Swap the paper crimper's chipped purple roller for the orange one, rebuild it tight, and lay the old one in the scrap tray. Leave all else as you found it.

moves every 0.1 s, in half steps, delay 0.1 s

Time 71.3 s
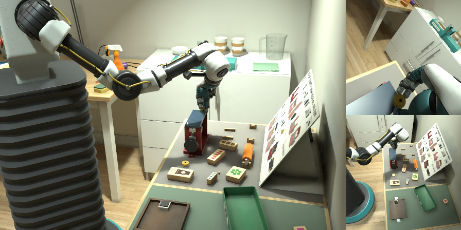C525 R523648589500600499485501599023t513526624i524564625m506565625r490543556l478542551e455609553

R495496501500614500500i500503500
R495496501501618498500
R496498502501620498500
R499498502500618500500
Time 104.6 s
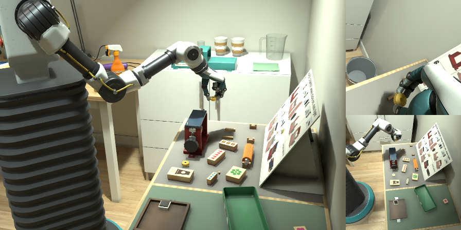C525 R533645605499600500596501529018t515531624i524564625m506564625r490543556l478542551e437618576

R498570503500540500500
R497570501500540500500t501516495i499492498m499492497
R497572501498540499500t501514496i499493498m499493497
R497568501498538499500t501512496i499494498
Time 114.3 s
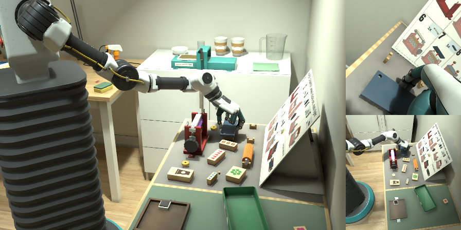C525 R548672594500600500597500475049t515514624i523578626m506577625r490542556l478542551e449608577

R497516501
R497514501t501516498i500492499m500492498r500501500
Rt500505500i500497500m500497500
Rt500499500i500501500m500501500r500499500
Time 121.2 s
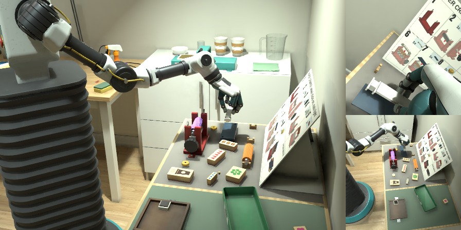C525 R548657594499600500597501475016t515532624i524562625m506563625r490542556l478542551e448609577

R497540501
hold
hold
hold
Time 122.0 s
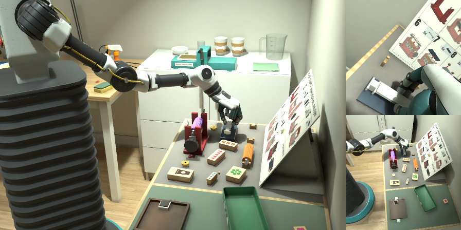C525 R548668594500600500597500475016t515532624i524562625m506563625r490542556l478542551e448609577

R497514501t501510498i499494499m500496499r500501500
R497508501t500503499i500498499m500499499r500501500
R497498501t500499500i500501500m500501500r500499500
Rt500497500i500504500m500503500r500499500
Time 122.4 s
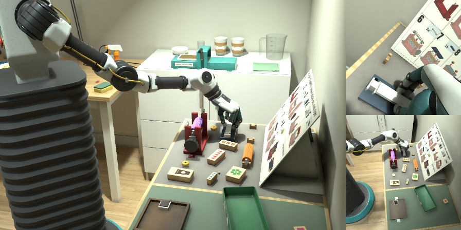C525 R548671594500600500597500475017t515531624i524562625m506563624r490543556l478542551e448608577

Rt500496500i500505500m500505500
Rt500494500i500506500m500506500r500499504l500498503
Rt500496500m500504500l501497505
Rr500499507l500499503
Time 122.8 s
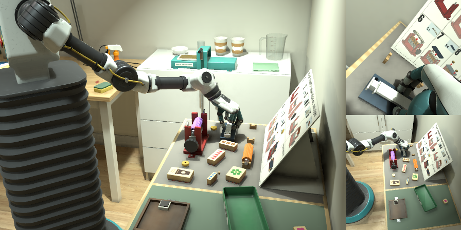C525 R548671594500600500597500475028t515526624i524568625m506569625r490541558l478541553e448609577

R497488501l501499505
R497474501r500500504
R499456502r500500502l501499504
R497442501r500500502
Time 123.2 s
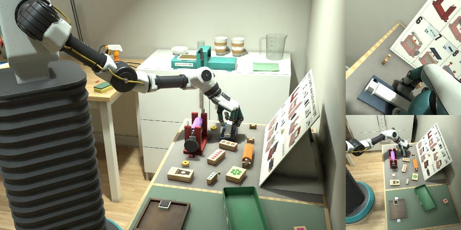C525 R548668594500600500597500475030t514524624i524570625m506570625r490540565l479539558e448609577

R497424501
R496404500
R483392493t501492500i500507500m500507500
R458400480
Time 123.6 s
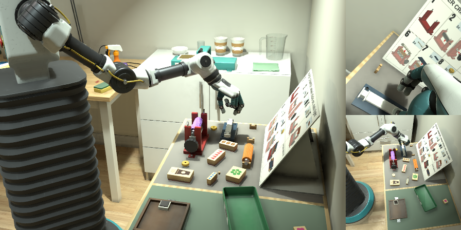C525 R548652594501600501597500474031t514524624i524570625m506570625r490540566l479539560e447610577

R433426464
R414458452
R404484446
R399496443m500500501
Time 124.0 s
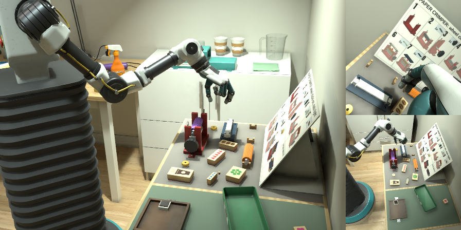C525 R534640586501600501597499475045t515517624i524577625m506577625r490540566l479539560e439618573

R406516447
R419542455
R443560467
R471558483499502502500
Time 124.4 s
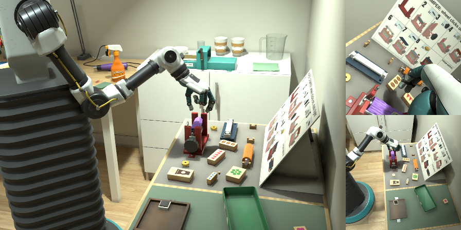C525 R516645576501600501597500475045t515516624i524577625m506577626r490540566l479539560e423628565

R490542497
R497520501
hold
hold
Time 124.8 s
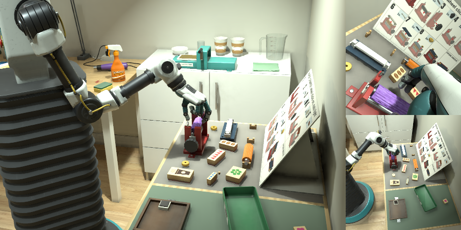C525 R514653575500600500596500474045t515516624i524577625m506577626r490540566l479539560e417631562

hold
R499512502
R499526502
R497534501
R499530502
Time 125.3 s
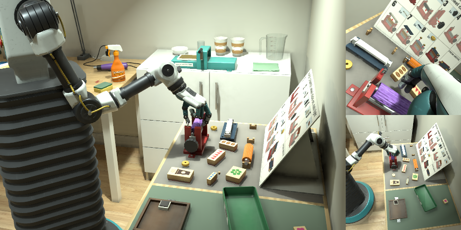C525 R514656575500600500596500474045t515516624i524577625m506577626r490540566l479539560e417631561

R499518502
hold
hold
Rt500506501i500494500m500493500
Rt500512501i500488500m500488500
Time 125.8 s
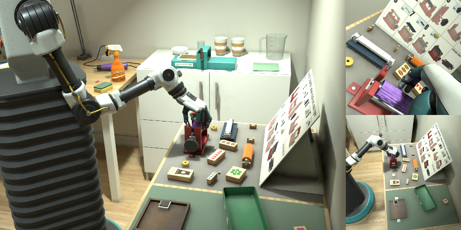C525 R514660575500600500596500474045t515516624i524577625m506577626r490540566l479539560e416632561

R497498501t500511500m500494500
Rt500505500m500494500
Rt500504498i499498499m500496498
Rt501513496i499494498m500492497r500500498l500501498
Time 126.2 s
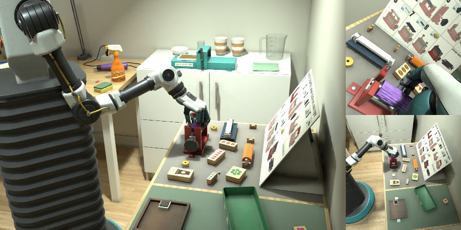C525 R514660575500600500596500474029t515524625i524568626m506568626r490540566l479539560e416632561

Rt501521494i498490497m499490496r500500497l501500497
Rt502522494i499489497m499489496r500500497l501500497
Rr500500497l501500497
Rr500500497
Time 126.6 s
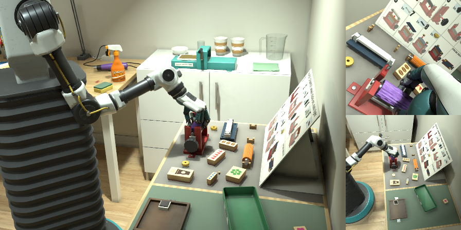C525 R514660575500600500596500474026t515526624i524567625m506567625r490540563l479539557e416632561

Ri498489497r500500497l500500498
Rr500500497l500500498
hold
Rr500501497l500501498
R497488501
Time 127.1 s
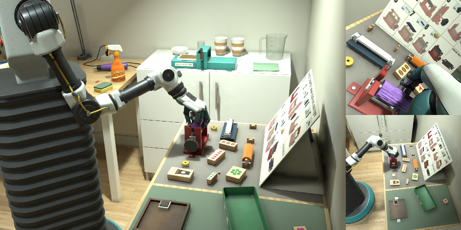C525 R514660575500600500597500474026t515526624i524567625m506567625r490540559l479539553e416632561

R497476501
R497466501r500501499l500501499
R497462501
R497460501
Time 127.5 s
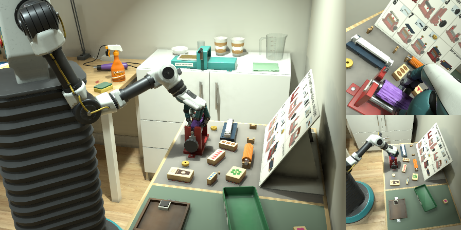C525 R514657575500600500596500474026t515526624i524567625m506567626r490541557l478540552e416631561

R497460501t501520494r499501499l500501499
R497456501
R499450502
R499444502
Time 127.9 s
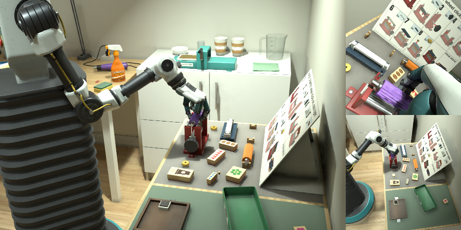C525 R514650575500600500596500474026t515526624i523567625m506567625r490542556l478542551e418631562

R499444502
R496456502
hold
hold
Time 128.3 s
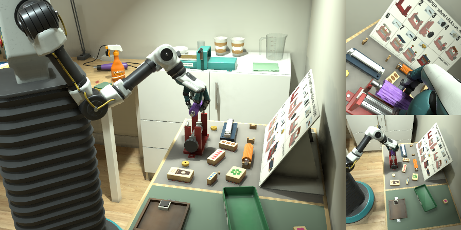C525 R514640575500600500596500474026t515526624i523567625m506567625r490542556l478542551e422629564

R497496501
hold
B500499499
B501494490
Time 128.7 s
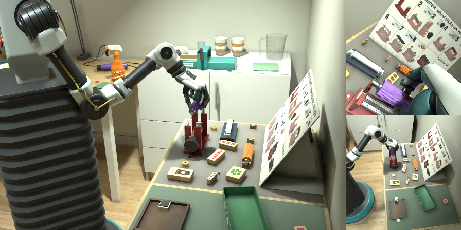C525 R514640575500600500596500474026t515526624i523567625m506567625r490542556l478542551e422629564

B501485474
B501474456
B501465442
B501461436
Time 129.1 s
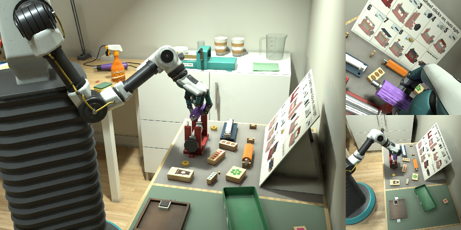C525 R516639557500600500594500465026t515526624i523567625m506567625r490542556l478542551e423629556

B501461435
B501466443
B501474455
B501485473
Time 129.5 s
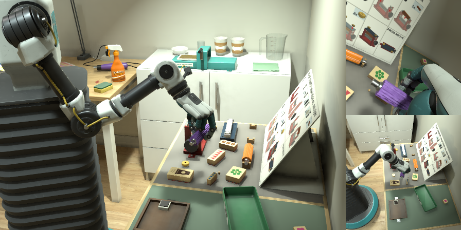C525 R514640516500600501586501449026t515526624i523567625m506567625r490542556l478542551e423629533

hold
hold
hold
hold
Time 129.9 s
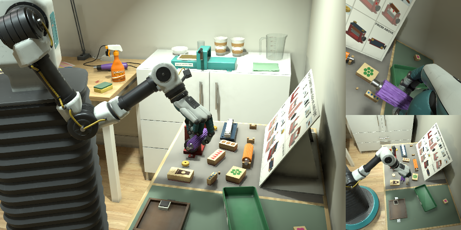C525 R513639512500600500585500447026t515526624i523567625m506567625r490542556l478542551e422629528

hold
hold
hold
hold
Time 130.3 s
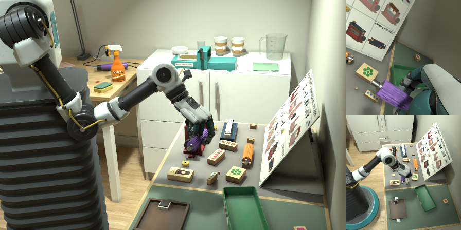C525 R513640511500600500585500447026t515526624i523567625m506567625r490542556l478542551e422629527

hold
hold
R513494478500494500500
R530494453500488500500
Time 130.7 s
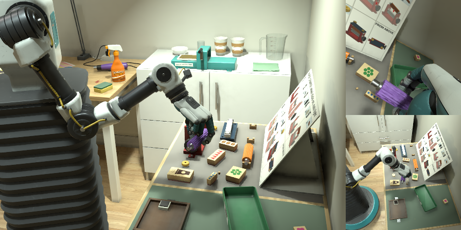C525 R513640511500600500585500447026t515526624i523567625m506567625r490542556l478542551e422629528

R546494425498482499500
R556494412498478499500
R559494407501476498500
R561494408501476498500
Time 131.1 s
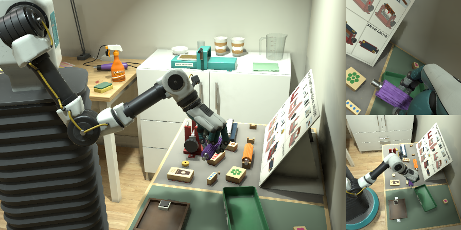C525 R523640495499600500591500459026t515526624i523567625m506567625r490542556l478542551e428626511

R558496409501474498500
R557504410499474497500
R553528417499470497500
R544556433499470497500
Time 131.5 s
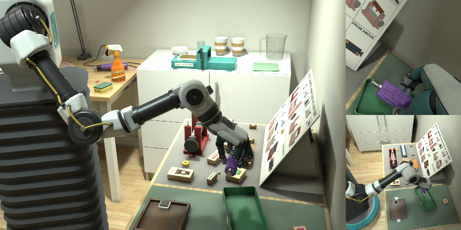C525 R535641476500600500597501476026t515526624i523567625m506567625r490542556l478542551e435617493

R528580456499470497500
R511590481499474497500
R500580496498480499500
R498556503498486499500
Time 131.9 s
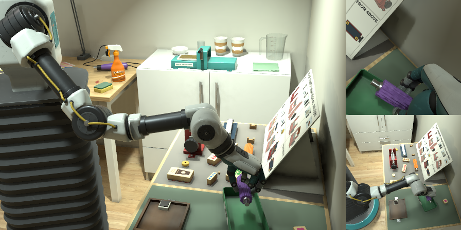C525 R541658468500600500600500496026t515526624i523567625m506567625r490542556l478542551e439611489

R500526504
R498508503
hold
R496496502
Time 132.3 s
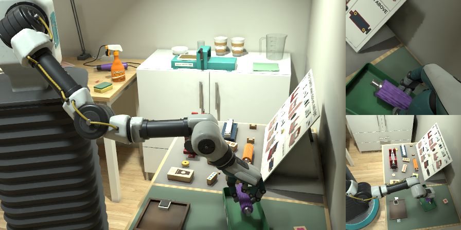C525 R541664468500600500600500500026t515526624i523567625m506567625r490542556l478542551e440611491

hold
R498504503
R497520505
R495534504
R496538502
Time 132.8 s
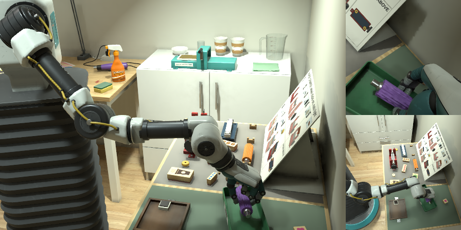C525 R541667468500600500600500500026t515526624i523567625m506567625r490542556l478542551e441611491

R496536502
R498528503
R498516503t500510498i500494499m500494498
Rt499500500i500499500m500499500
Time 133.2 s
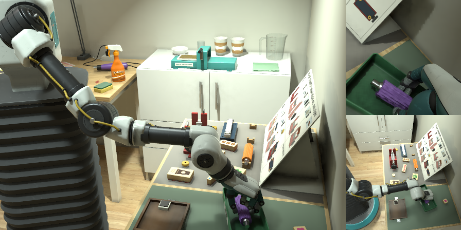C525 R540675468500600500600500500026t515526624i523567625m506567625r490542556l478542551e442611494

Rt500498500i500502500m500502500
R496494500t500497500i500505500m500505500
hold
Ri500502500
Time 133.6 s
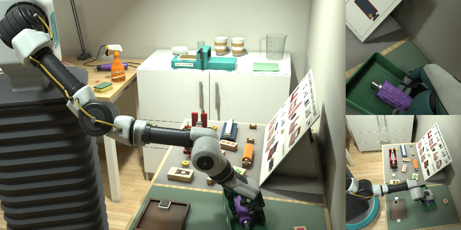C525 R541676468500600500600500500032t515523625i524570625m506570626r490542556l478542551e443611494

Rm500502500r500500501l500500501
hold
R496484502
R498470503m500502500
R497462501m500501500r500499502l500499501
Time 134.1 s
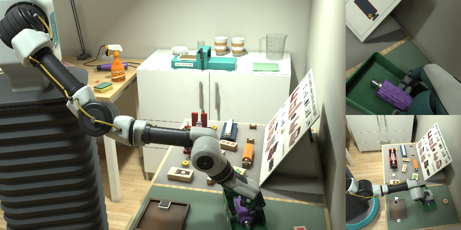C525 R540675468500600500600500500036t515522625i524572625m506572625r490542557l478542551e442611494

R496460502t500495500i500505500m500504500r500498503l501498504
R494454503r501497504l501499503
R488444505r500499505l501498503
R483426506r500500504l501499503
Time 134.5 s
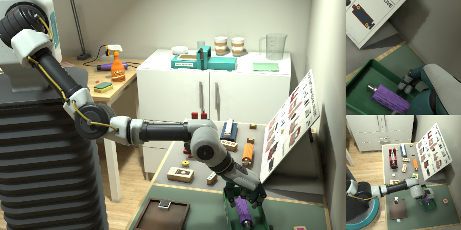C525 R540668468500600500600500500043t515518625i524576625m506576626r490540560l478540555e440612492

R477410508r500501503l501499503
R474400508r500500502
R475406507r500500502l500500502
R481424505502500501500
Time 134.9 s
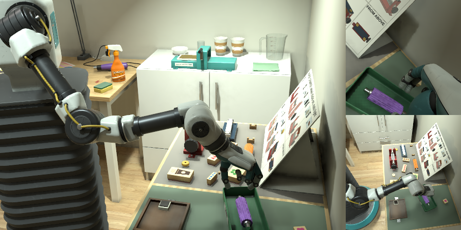C525 R536651469500600499600500500045t515517625i524577625m506577626r490540564l479539558e434613486

R487444506
R493470505
R496486502
hold
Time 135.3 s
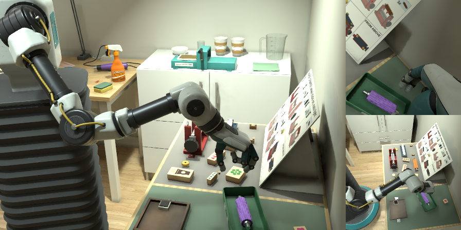C525 R534640470500600500600500500045t515517625i524577625m506577626r490540566l479539559e433612482

hold
hold
B500502504
B499510517
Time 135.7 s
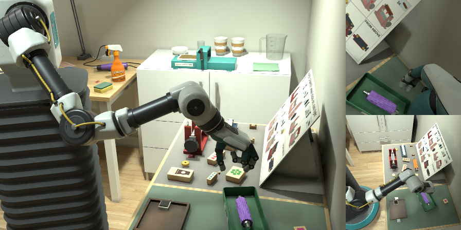C525 R534640470500600500600500500045t515517625i524577625m506577626r490540566l479539559e433611481

B498521535
B496531552
R496492514 B495537562
B495539566
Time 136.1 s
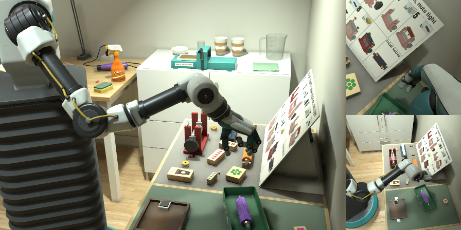C525 R541640497500600500599500511045t515517625i524577625m506577626r490540566l479539559e438612494

B496536561
B497531553
B497522538
B498511519
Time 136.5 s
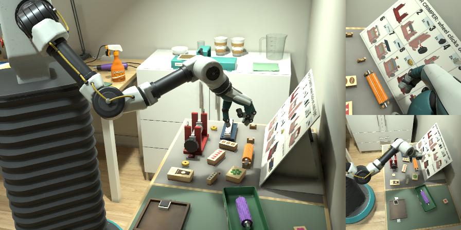C525 R546639539500600500596500527045t515517625i524577625m506577626r490540566l479539559e446611519

hold
hold
hold
hold
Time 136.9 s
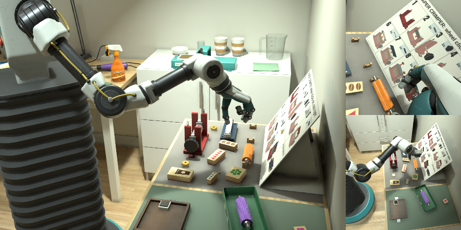C525 R546640542500600500596500529045t515517625i524577625m506577626r490540566l479539559e447611524

hold
hold
hold
hold
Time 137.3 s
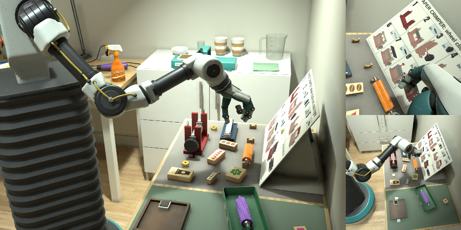C525 R546639543500600500596500529045t515517625i524577625m506577626r490540566l479539559e446611524

R522496506500510500500
R545496514500522500500
R557508522500530500500
R553526520498536499500
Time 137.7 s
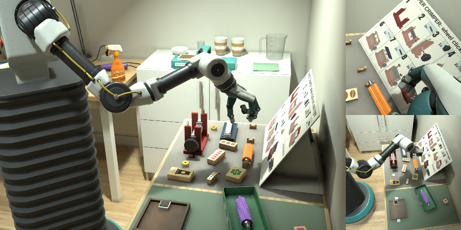C525 R552640544500600501598500520045t515517625i524577625m506577626r490540566l479539559e450610530

R536554514498538499500
R512576507498538499500
R499590502499538497500
R497588501499538497500
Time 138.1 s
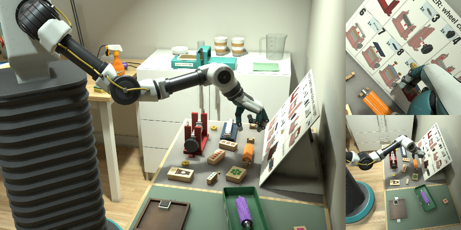C525 R558652546499600500600501494045t515517625i524577625m506577626r490540566l479539559e455609542

R496572502498530499500
R496552502498522499500
R496528502
R497508501501506498500
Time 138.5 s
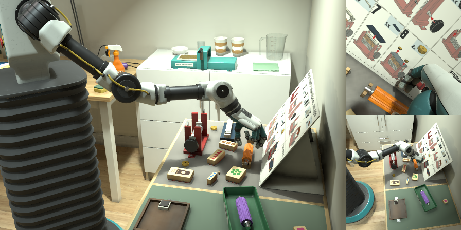C525 R558666546500600500597500475045t515517625i524577625m506577626r490540566l479539559e454609549

hold
R496494500500500500500
hold
R496496502
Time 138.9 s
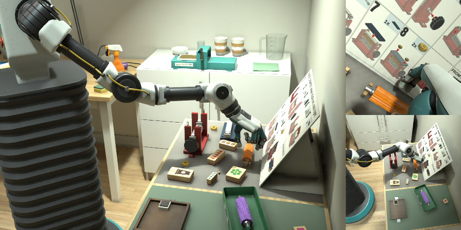C525 R558667546500600500597500474045t515517625i524577625m506577626r490540566l479539559e454609550

R496506502
R495522504
R495534501
R495536501
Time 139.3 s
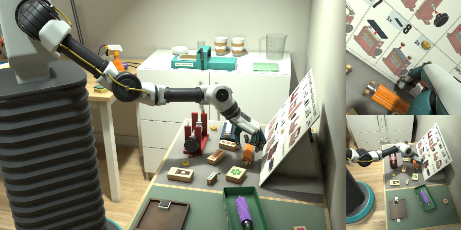C525 R558670546500600500597500474045t515517625i524577625m506577626r490540566l479539559e455609550

R496526500
R497510501
R497498501
hold
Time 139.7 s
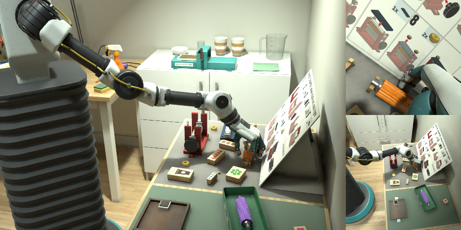C525 R558675546500600500597500474045t515517625i524577625m506577626r490540566l479539559e456607552

Rt500512500i500488500m500488500
Rt501504500i500498500m500498500
Rt501512498i499495499m500495498r500501498l500500499
Rt500505500i500494500m500494500r500500501l500500501
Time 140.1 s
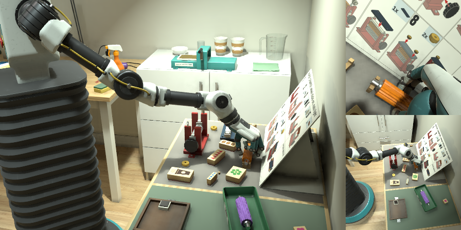C525 R558675546500600500597500474033t515524625i524571626m506571626r490540566l479539559e456608552

Rt499500500i500495500m500495500r500500501
Rt500502500i500499500m500500499r500500501l501500500
Rt501513497i499498499m500498498r500500497l501500498
Rt502521494i499494498m500494497l501500497
